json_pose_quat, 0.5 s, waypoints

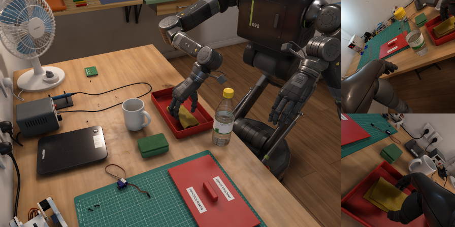R 535 -6 32, 2 0 -100, 98 -21 2, 59, tips 15 9 125, 24 84 126, 6 83 126, -10 41 65, -22 39 59. L 373 284 125, 0 0 -100, -100 0 0, 96, tips 15 12 123, 21 -106 124, 4 -106 125, -13 -107 122, -28 -104 102. Base. Camera 1092 549 677, -51 -58 -64, -75 66 0
{"right": {"position": [0.535, -0.006, 0.032], "rotation": [0.006, 0.779, 0.627, 0.005], "gripper": 0.059, "thumb": [0.015, 0.009, 0.125], "index": [0.024, 0.084, 0.126], "middle": [0.006, 0.083, 0.126], "ring": [-0.010, 0.041, 0.065], "little": [-0.022, 0.039, 0.059]}, "left": {"position": [0.373, 0.284, 0.125], "rotation": [0.001, 0.707, -0.707, 0.000], "gripper": 0.096, "thumb": [0.015, 0.012, 0.123], "index": [0.021, -0.106, 0.124], "middle": [0.004, -0.106, 0.125], "ring": [-0.013, -0.107, 0.122], "little": [-0.028, -0.104, 0.102]}, "base": [0.000, 0.000, 0.000]}

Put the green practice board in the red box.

{"right": {"position": [0.531, -0.030, 0.081], "rotation": [0.006, 0.780, 0.626, 0.006], "gripper": 0.070, "thumb": [0.015, 0.004, 0.124], "index": [0.024, 0.090, 0.125], "middle": [0.007, 0.089, 0.126], "ring": [-0.010, 0.041, 0.066], "little": [-0.021, 0.039, 0.059]}}
